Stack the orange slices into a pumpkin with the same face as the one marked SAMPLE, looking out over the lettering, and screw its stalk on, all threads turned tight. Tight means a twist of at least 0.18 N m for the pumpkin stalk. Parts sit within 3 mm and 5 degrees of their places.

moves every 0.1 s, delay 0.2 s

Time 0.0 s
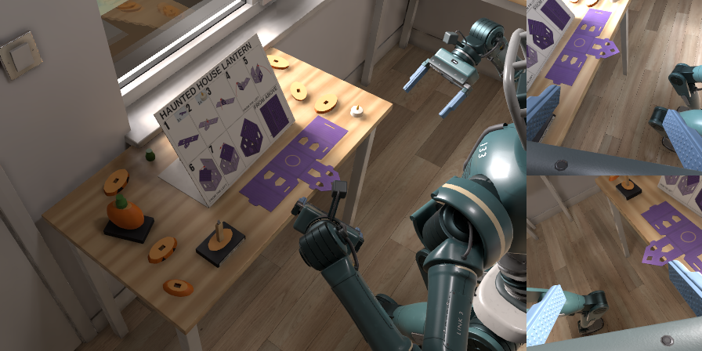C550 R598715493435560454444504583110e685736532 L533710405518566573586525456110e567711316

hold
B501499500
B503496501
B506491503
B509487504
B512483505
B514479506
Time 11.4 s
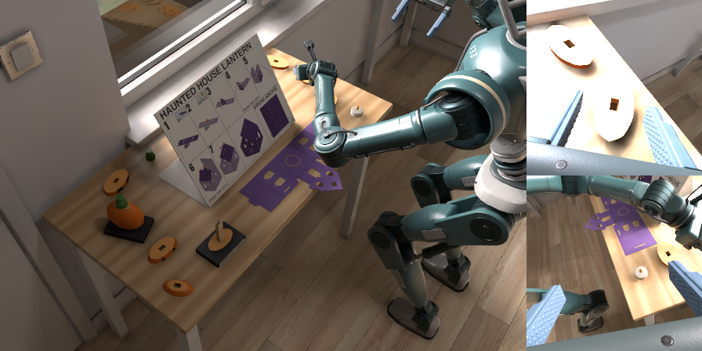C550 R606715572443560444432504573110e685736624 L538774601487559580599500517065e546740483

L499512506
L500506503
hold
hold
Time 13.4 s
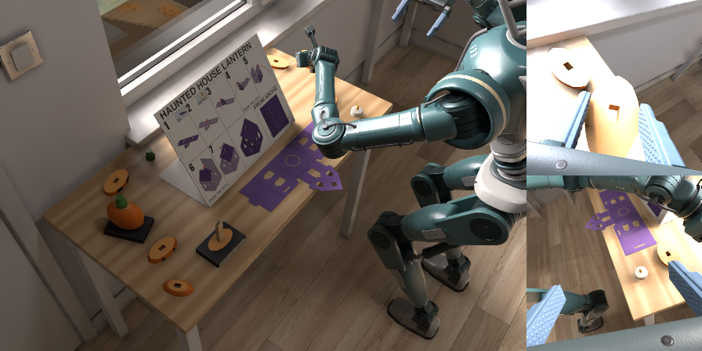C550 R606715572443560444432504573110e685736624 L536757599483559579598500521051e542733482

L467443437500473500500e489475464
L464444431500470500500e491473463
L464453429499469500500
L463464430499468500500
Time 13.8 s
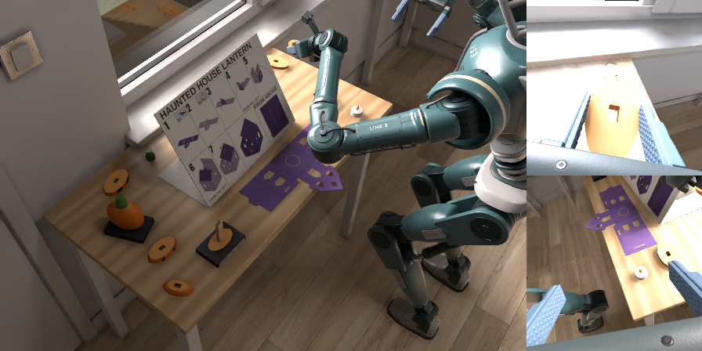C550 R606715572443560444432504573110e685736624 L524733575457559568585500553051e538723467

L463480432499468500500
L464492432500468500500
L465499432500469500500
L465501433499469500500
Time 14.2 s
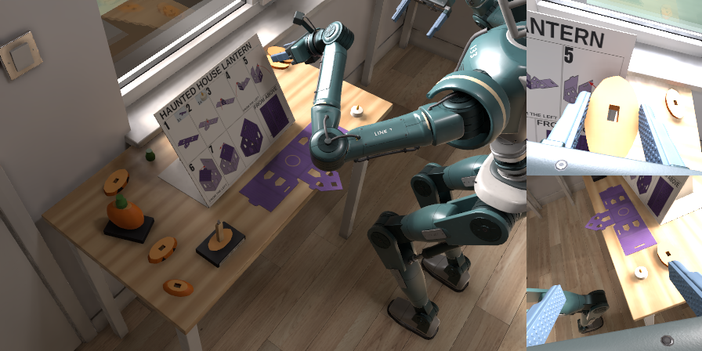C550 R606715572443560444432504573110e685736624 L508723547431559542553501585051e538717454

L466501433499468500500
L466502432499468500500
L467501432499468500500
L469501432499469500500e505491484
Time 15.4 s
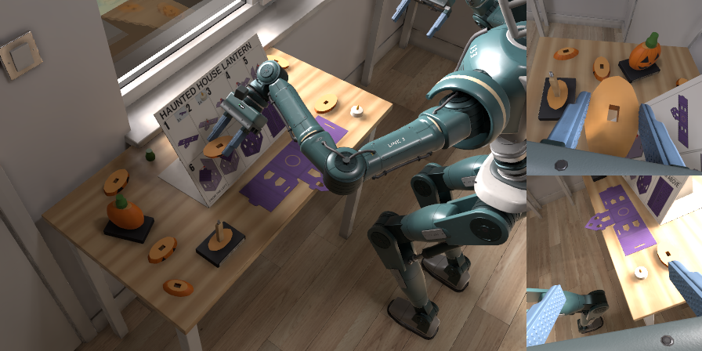C550 R606715572443560444432504573110e685736624 L469736465443559442430503572051e543713436

L495512488500494501500
L498503496500498500500
hold
L500500501
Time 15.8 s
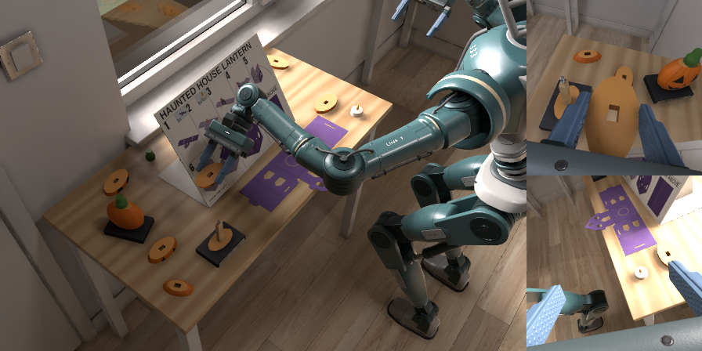C550 R606715572443560444432504573110e685736624 L466743457451558435422502562051e543713437

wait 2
L502500495
L504500487
L508501473
L510504463
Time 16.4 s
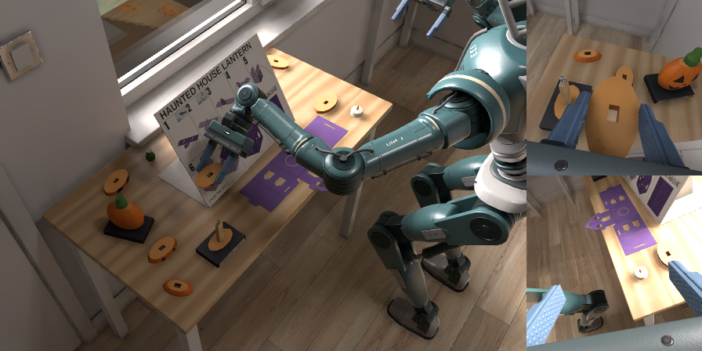C550 R606715572443560444432504573110e685736624 L466743456450558435422503562051e544712435

L512511457
L512517459
L509518469500501500500
L506514481
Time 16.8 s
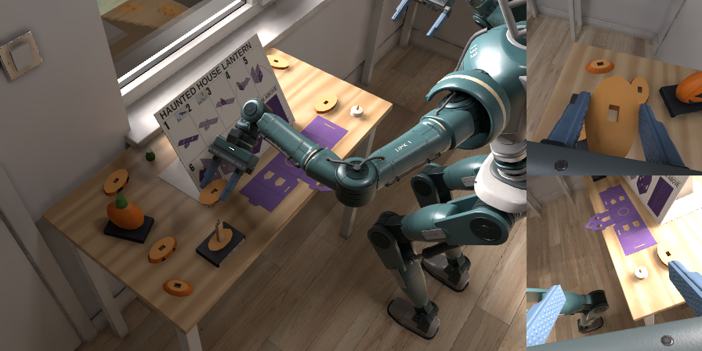C550 R606715572443560444432504573110e685736624 L471746441450558435422503562051e551708422

L503507491
hold
hold
hold
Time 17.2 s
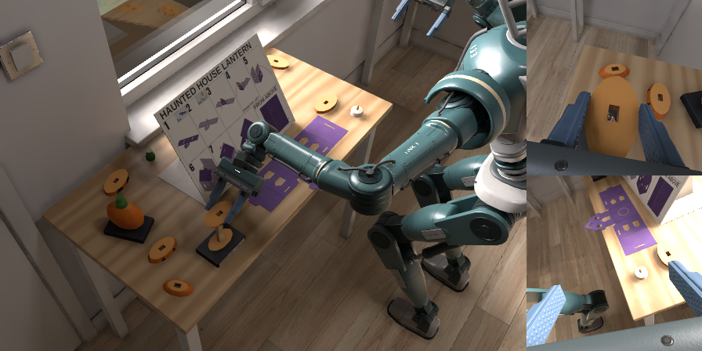C550 R606715572443560444432504573110e685736624 L473751433450558436422502563051e554706418

L498502499500499500500
L497505498
L497509498
L499513498
L499515499
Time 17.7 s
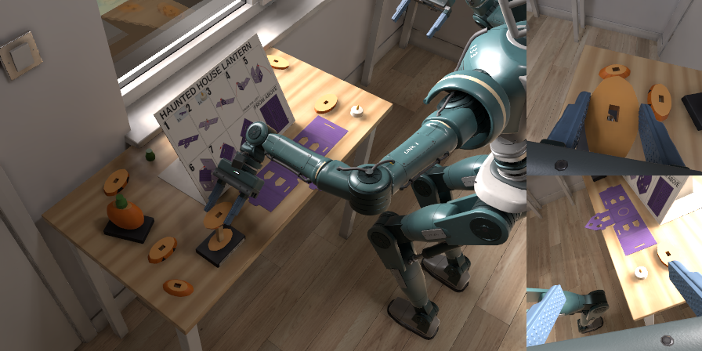C550 R606715572443560444432504573110e685736624 L472752433450558435422502562051e553706419

L499516500500500501500
L500518501
L500521501
L499523500
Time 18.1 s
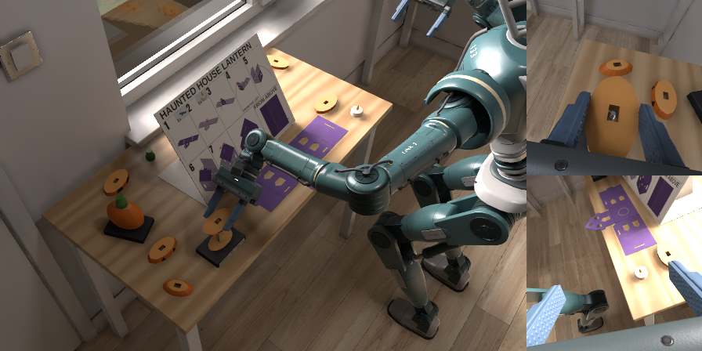C550 R606715572443560444432504573110e685736624 L472758432450558435422502562051e553708420

L500522500
L500523500
L500521500
L500517501
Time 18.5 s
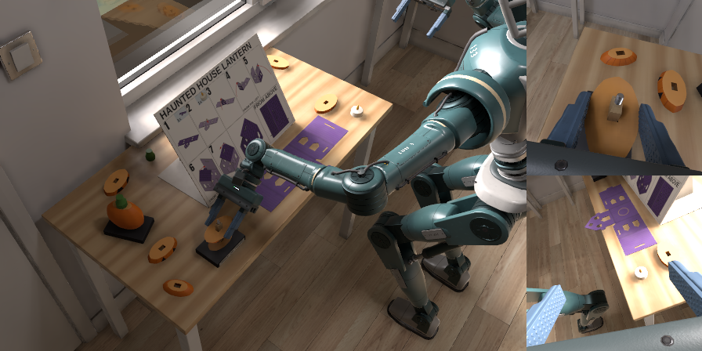C550 R606715572443560444432504573110e685736624 L472767432450558435422502562051e552711421

L500511501
L499505500
hold
hold
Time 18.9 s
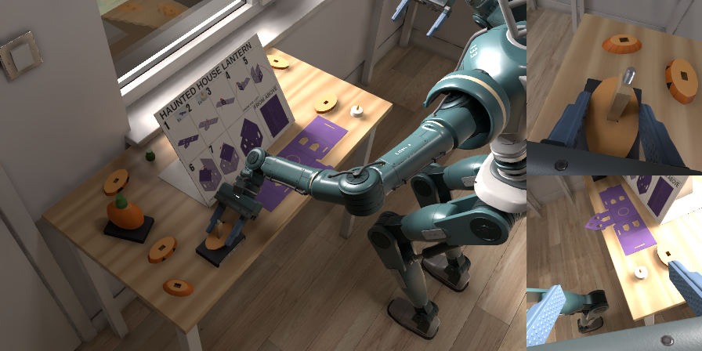C550 R606715572443560444432504573110e685736624 L472774432450558435422502562051e551713423

L500501501500500500516
hold
L500500500
hold
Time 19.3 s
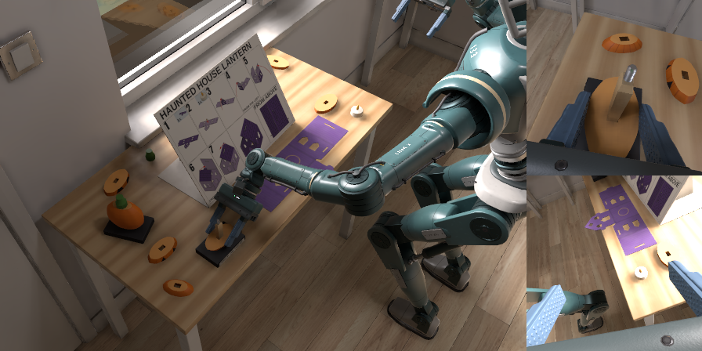C550 R606715572443560444432504573110e685736624 L471774433450558435422502562060e551713423

hold
hold
L507492510500502500512
L515483523500505500500
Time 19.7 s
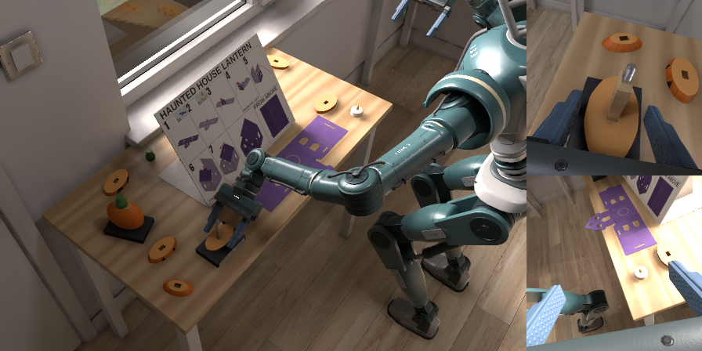C550 R606715572443560444432504573110e685736624 L471774433450558435422502562067e551713423

L528468544500509500500
L538457560500512500500
L545454569499514501500
L546461570499514501500
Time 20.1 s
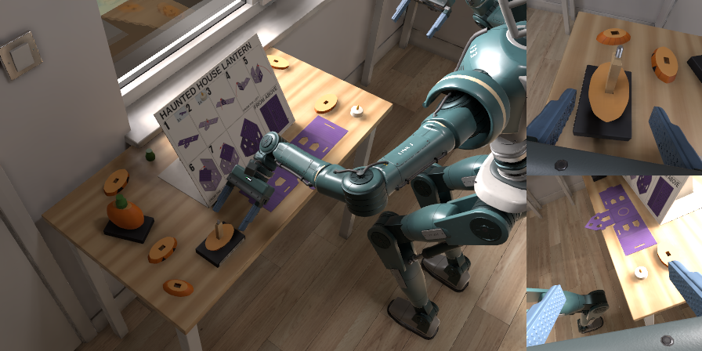C550 R606715572443560444432504573110e685736624 L482762449443558442430502571079e552709420

L544475569500515501500e486510521
L539488564500515501500e484513525
L531496550499512500500e485513526
L523499537499509500500e487505523
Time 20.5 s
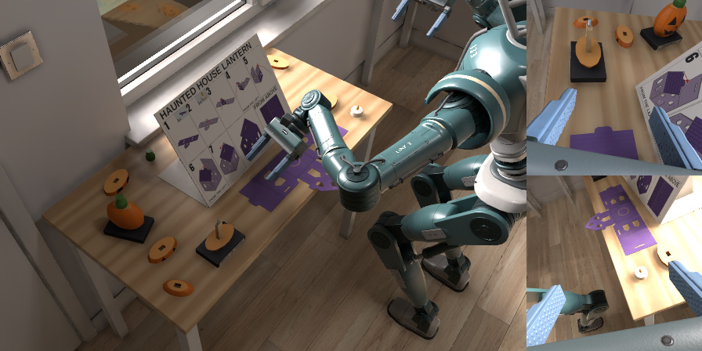C550 R606715572443560444432504573110e685736624 L501750477430556456447501585079e548712427

L518500531500507500500e486490522
L517500530500507501500e485480523
L521499535500508501500e482472532
L527499544500511500500e481469545
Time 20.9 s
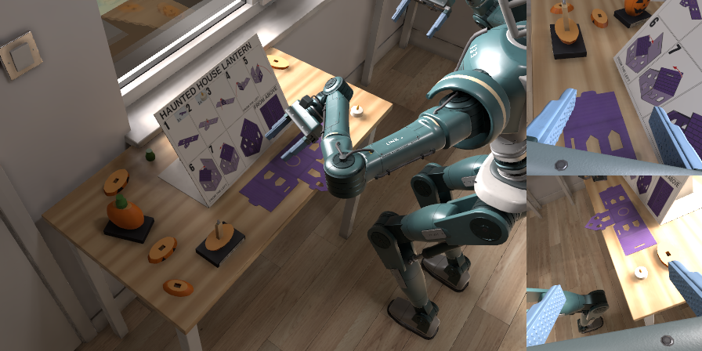C550 R606715572443560444432504573110e685736624 L510750491425556464457501590079e542710437

Re500501500 L531499552500513501500e483471555
L531499559500514501500e487477564
L527500564500515500500e493475568
L515499569500515500500e501468568
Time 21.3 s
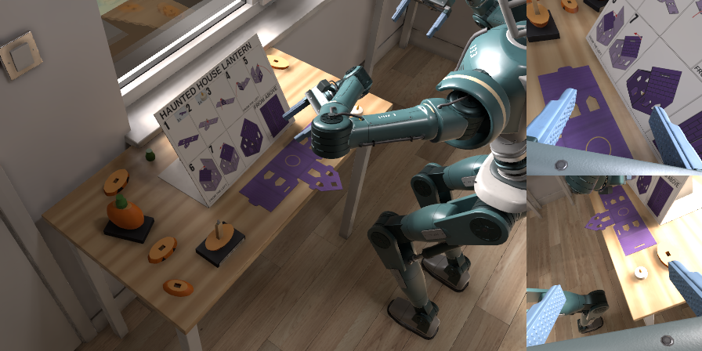C550 R606715572443560444432504573110e685736624 L522750511419555477473501596079e535699459

L503499572500515501500e506472561
L494500574500516501500e509486551
L490500576501516500500e509496542
L489499576501516500500e510501538
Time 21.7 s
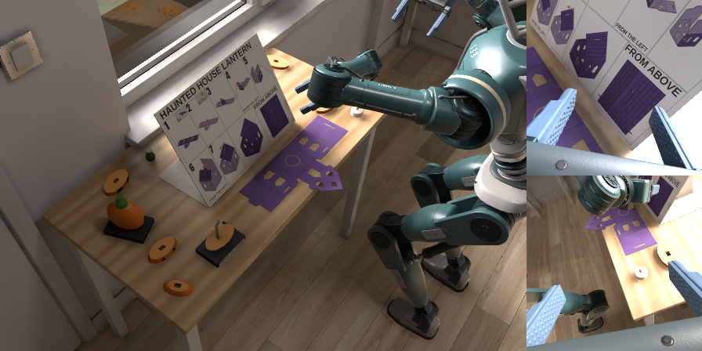C550 R606715572443560444432504573110e685736624 L526750541416554495495501600079e537689485

L489499577500516500500e512503538
L489500577500517501500e513506536
L490503577501517501500e515510536
L490513576501516500500e517519537
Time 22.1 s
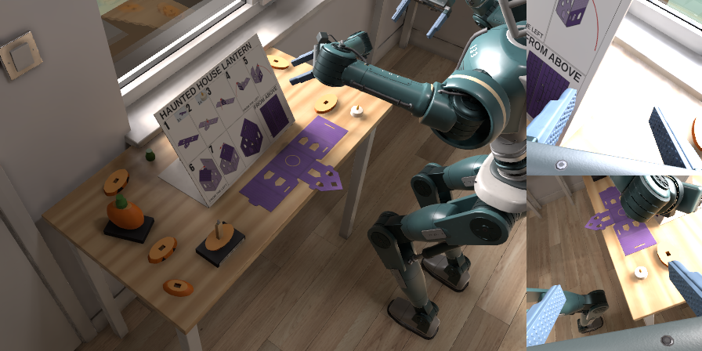C550 R606715572443560444432504573110e685736624 L521750573416553514517501599079e543689502

L490525574501516500500e521526540
L490536570501515501500e524535538
L491541563501514501500
L494536547500511501500
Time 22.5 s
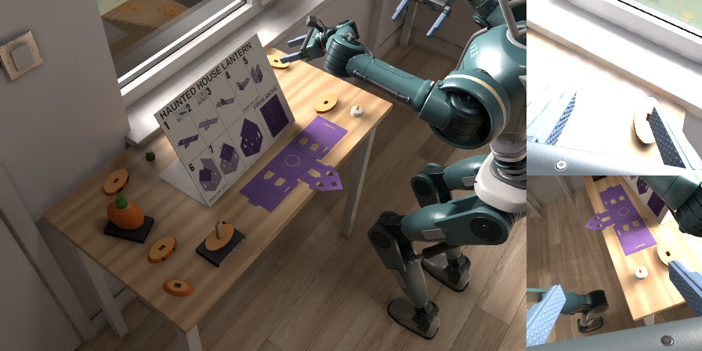C550 R606715572443560444432504573110e685736624 L518759604421552532537500593079e552699518

L496524531500508501500
L497513515
L498506504
hold
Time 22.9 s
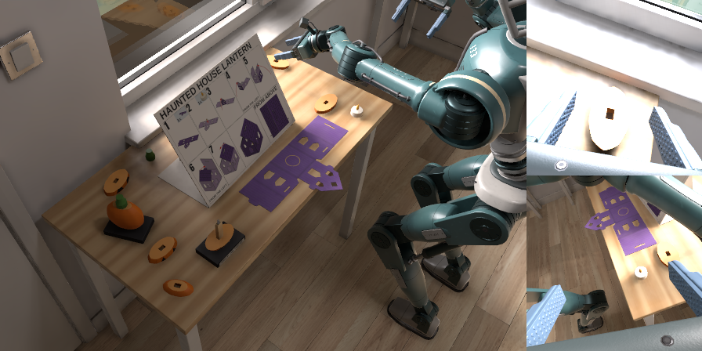C550 R606715572443560444432504573110e685736624 L516769619424551541548500588079e562711527

hold
hold
hold
L499501499
hold
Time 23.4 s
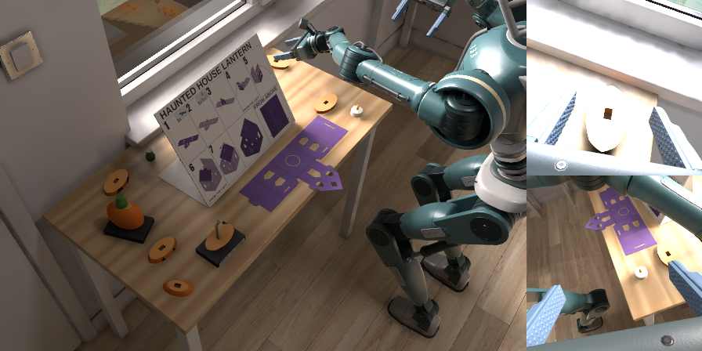C550 R606715572443560444432504573110e685736624 L516769619425551541548500588079e562711527

hold
hold
L501500499
L502500497 B503500500
L504500494 B507499500
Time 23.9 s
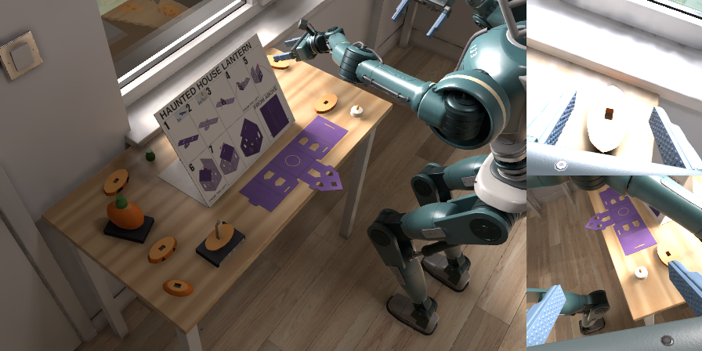C550 R606715572443560444432504573110e685736624 L516770618425551541548500588079e562711527

L506501493 B511498500
L507501491 B513498500
L508500491 B513498500
L506500492 B511498500
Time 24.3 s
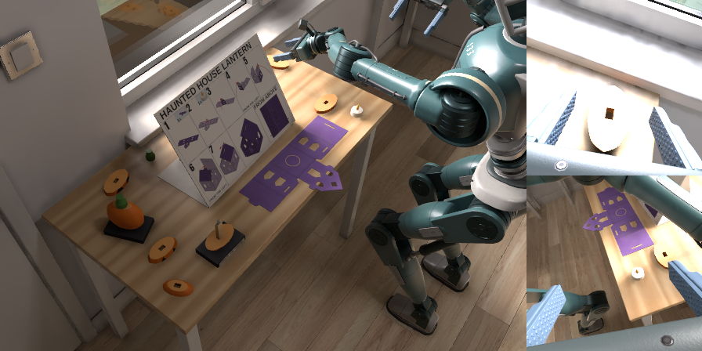C550 R604715575443560444432504573110e683736627 L516770618425551541548500588079e556710528

L505500494 B508499500
hold
hold
hold
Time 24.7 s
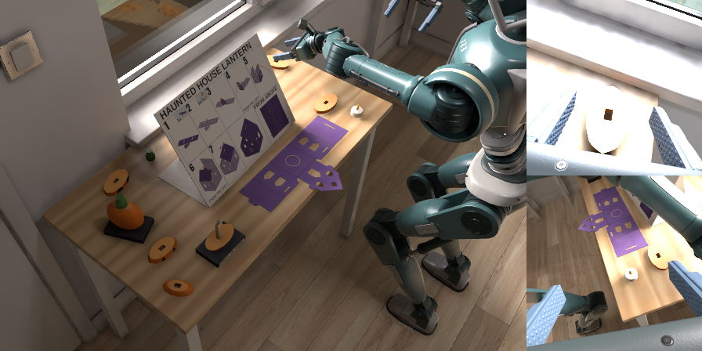C550 R601715578443560444432504573110e680736629 L516770619425551541548500588079e552708529

hold
hold
L497506501500500500491
L495512503
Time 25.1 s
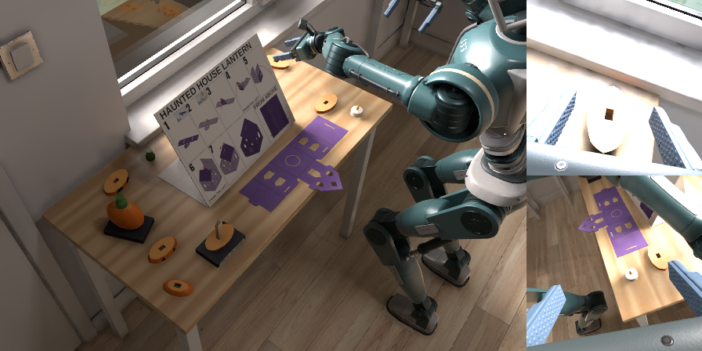C550 R601715577443560444432504573110e680736629 L516770618425551541548500588079e552708529

L491521505
L489526507
L490525506
L493517505
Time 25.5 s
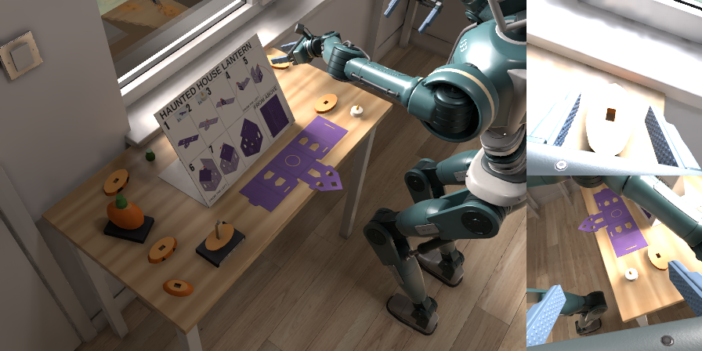C550 R601715577443560444432504573110e680736629 L512778620425551541548500588070e556715531

L496508502
hold
hold
L500500500500501500482
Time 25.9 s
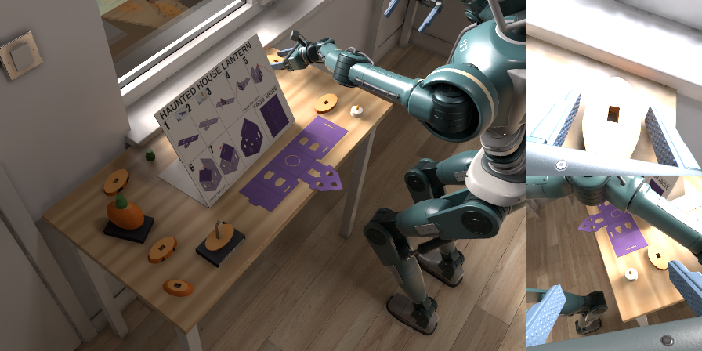C550 R601715577443560444432504573110e680736629 L510782621425551541548500588070e559720533

hold
L500500500500500500500
hold
hold
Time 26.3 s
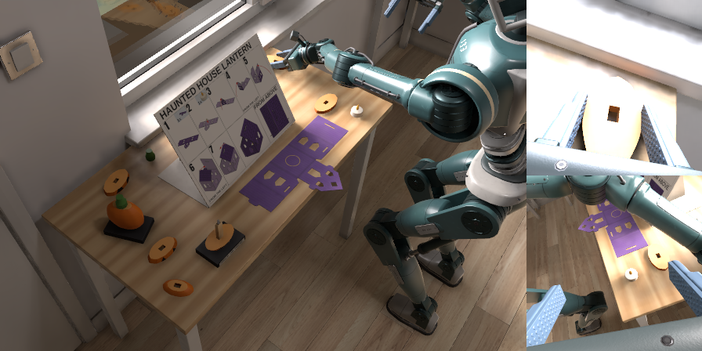C550 R601715577443560444432504573110e680736629 L510782621425551541548500588055e559719532

hold
L500500500500500500495
hold
L501499501
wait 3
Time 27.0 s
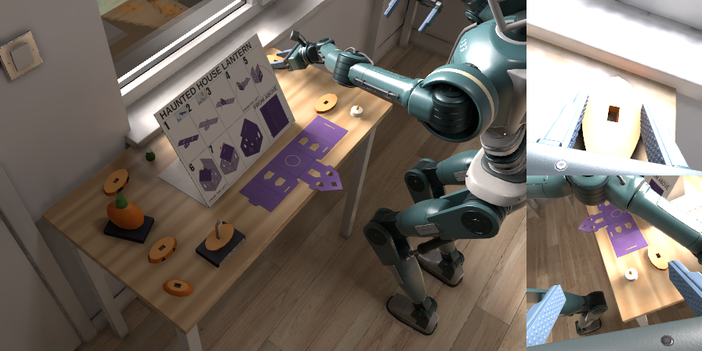C550 R601715577443560444432504573110e680736629 L511782622425551541548500588054e559719533

L500492500
L500482500
L499466500
L500454499
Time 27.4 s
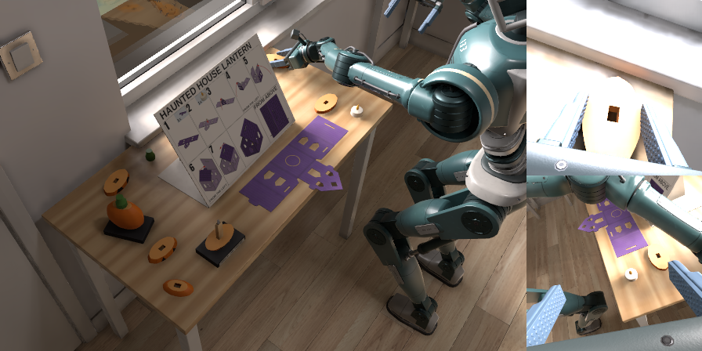C550 R601715577443560444432504573110e680736629 L511779622425551541548500588054e558717532

L503444495500503500500
Re500500500 L506443490500508500500e475454475
L510448481500515500500
L516454473499521500500
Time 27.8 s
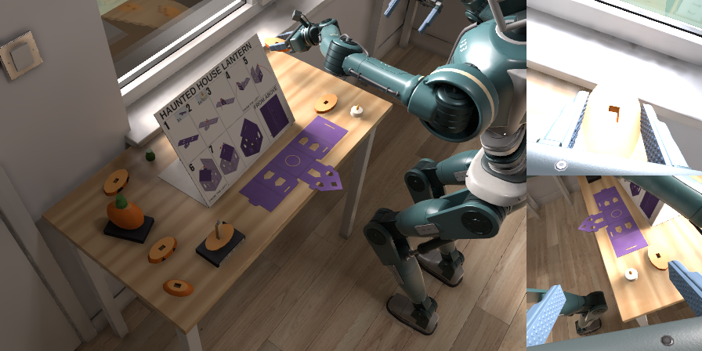C550 R601715577443560444432504573110e680736629 L512757620427551545553500585054e549701525

L521455466499526500500
L526450458499533500500e475459420
L531448452499537500500e484460411
L532454452500536500500e496464417
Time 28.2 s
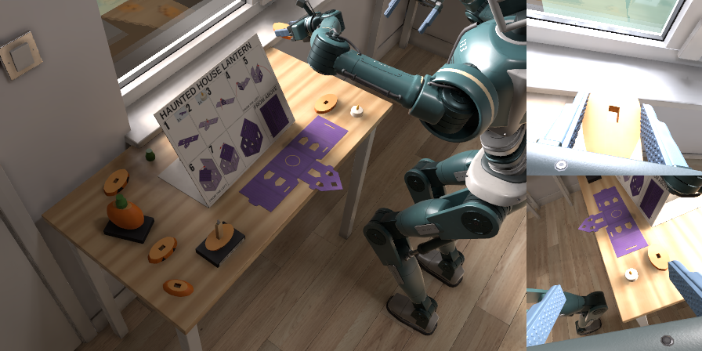C550 R601715577443560444432504573110e680736629 L520737606448552568579501561054e536684499

L530463455499533499500e509462432
L523476466499525499500e514466454
L514488479500516500500
L509498486499511500500
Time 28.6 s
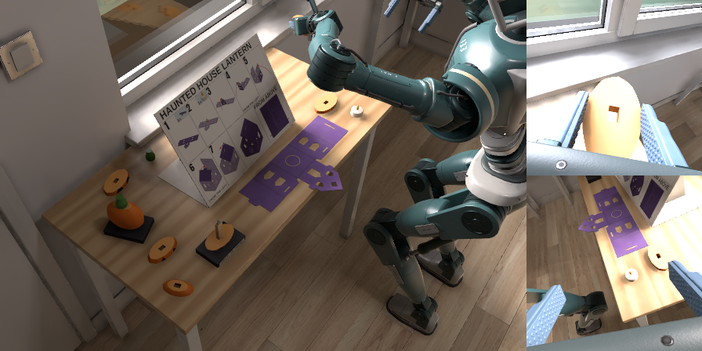C550 R601715577443560444432504573110e680736629 L532721588483552584598500520054e537669470

L506499487500509500500e510484491
L507497487500509500500e500505483
L508499487500509500500e492524478
L509499487500510499500e490531477
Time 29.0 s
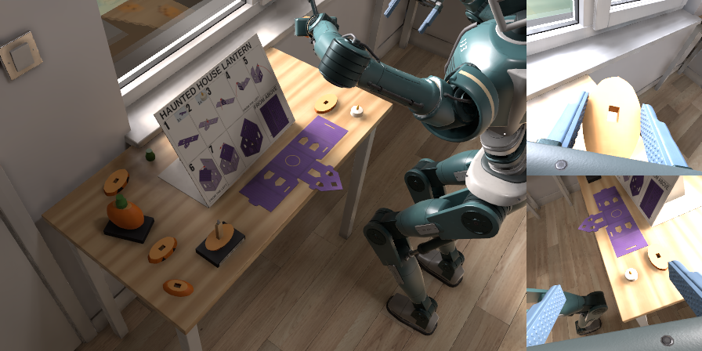C550 R601715577443560444432504573110e680736629 L535719582495551586600500506054e540665465

L510499487500510500500e492530479
L512499483499512500500e493535477
L517502473499519500500e494548471
L522504462500525500500e499551467
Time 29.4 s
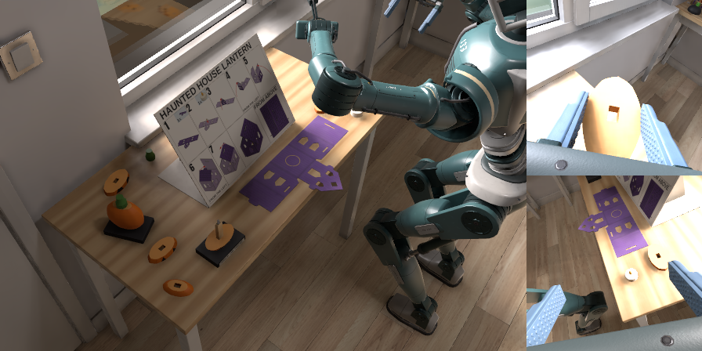C550 R601715577443560444432504573110e680736629 L539719576507552585600500491054e536678455

L526510454500530500500e504542470
L530522449500534500500e508531472
L528528451501533500500
L521526463501525499500
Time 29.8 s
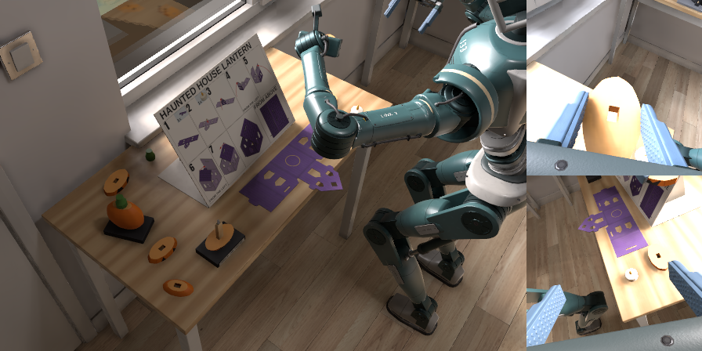C550 R601715577443560444432504573110e680736629 L549723558540552576588500453054e537695442

L513518478500515500500
L506510491499507500500
hold
L500501500
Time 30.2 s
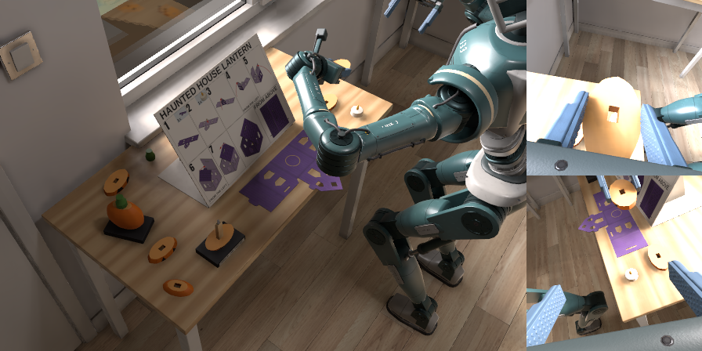C550 R601715577443560444432504573110e680736629 L555731547558551564574500433054e539699439

hold
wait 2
B500501500
B500504500
B500507501
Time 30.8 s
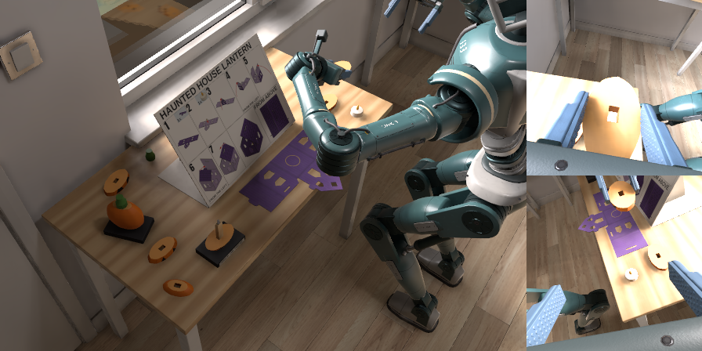C550 R601715577443560444432504573110e680736629 L555731547558551564574500433054e539699439

B500510501
B499513501
B499516501
B499518502
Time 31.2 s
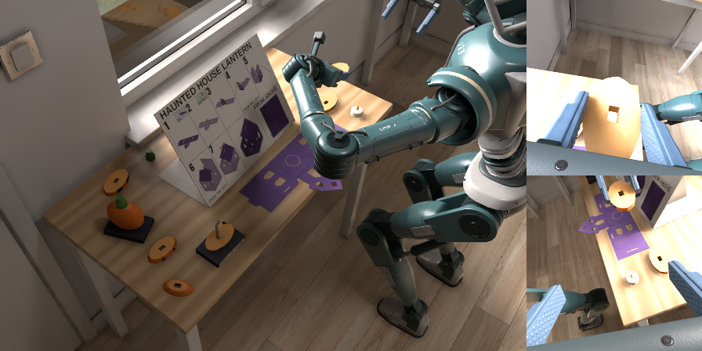C550 R599715574443560444432504573110e677736626 L552731544558551564574500433054e536699436

B500521502
B500524502
B500526502
B499528502
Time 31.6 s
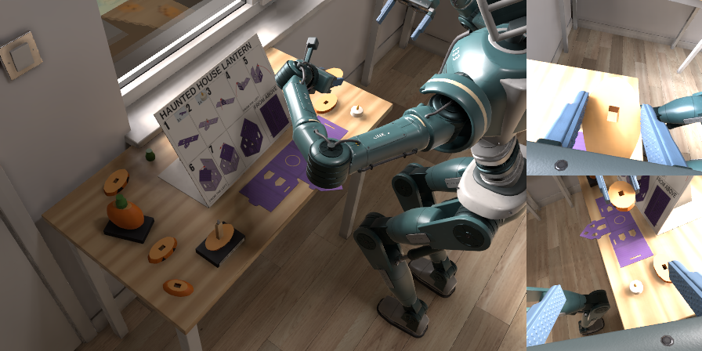C550 R593715567443560443432504573110e671736620 L547731537557551564575500433054e531699428

B499531502
B499533502
B499534503
B499536503
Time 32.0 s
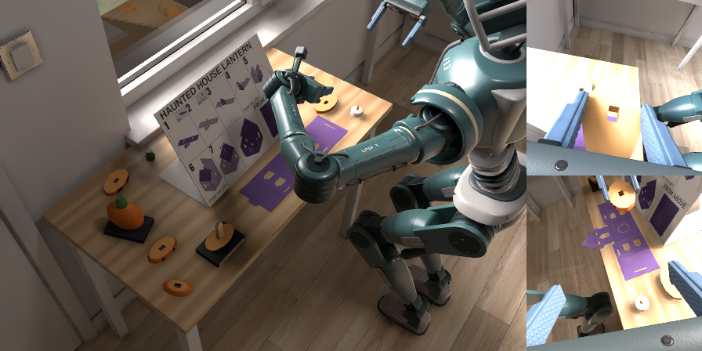C550 R584715557444560443431504572110e662736610 L538731526557551564575500434054e523699418

B499537503
B499539503
B499539503
B499540503
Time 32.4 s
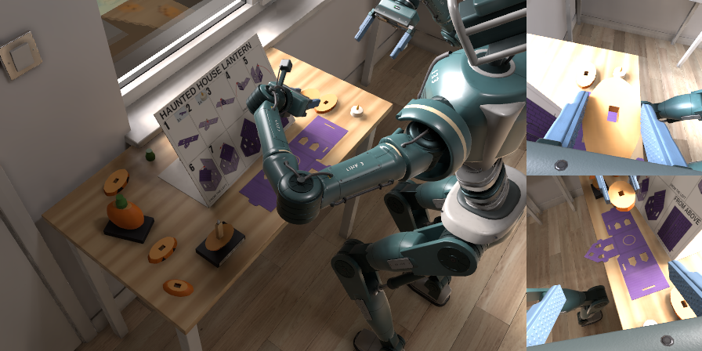C550 R574715545444560443430504572110e651736599 L528731513556551565576500434054e514699405

B499541504
B499542504
B499542503
B499541503
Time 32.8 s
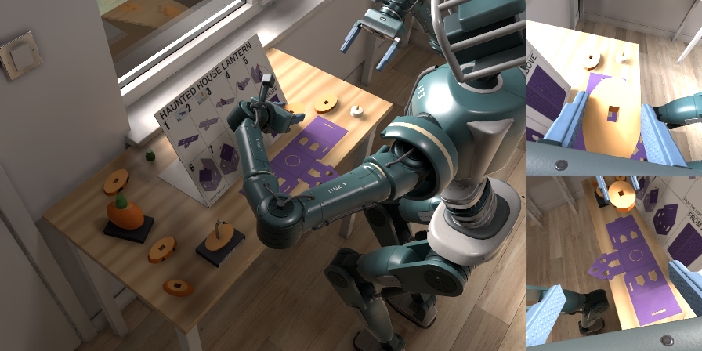C550 R562715531445560442430504571110e639736586 L517731499556551565576500435054e504699391

B498540503
B498540504
B499540503
B499539503
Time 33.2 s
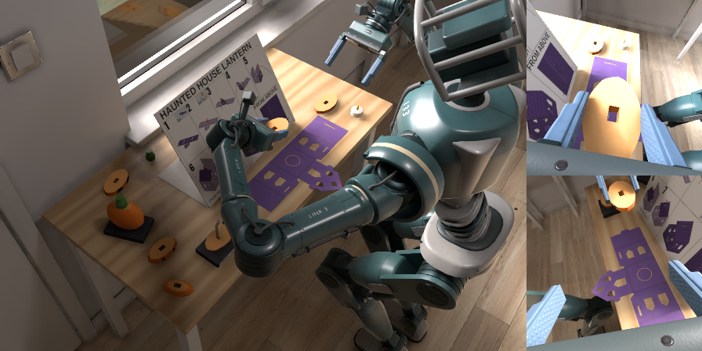C550 R551715517446560442429504570110e627736572 L506731485555551566577500436054e494699376

B499537503
B499536503
B499535503
B499533503
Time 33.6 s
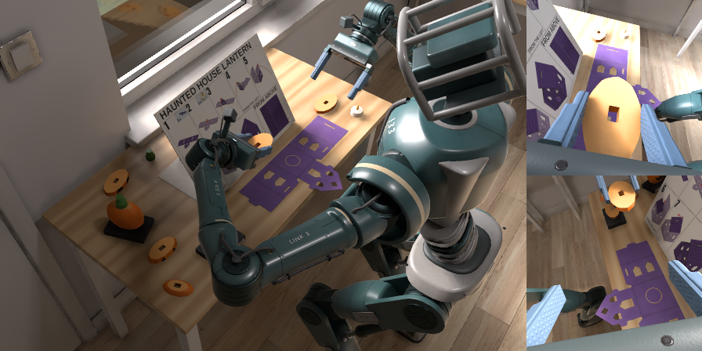C550 R541715504446560441428504570110e617736560 L496731471555551566577500437054e485699362

B499530503
B500528502
B500526502
B499524502
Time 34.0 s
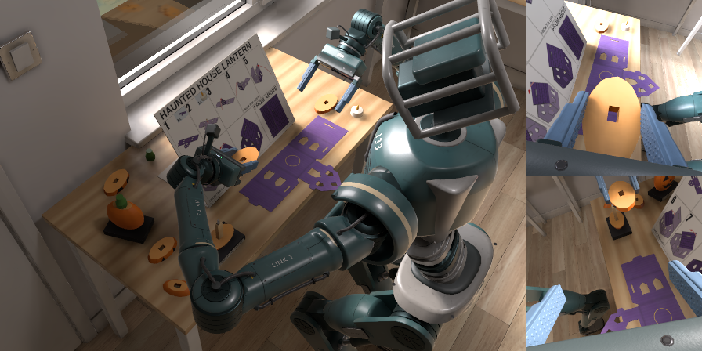C550 R532715493447560441428504569110e608736550 L488731460554551567578500437054e478699351

B499522502
B499519501
B500516501
B500513501
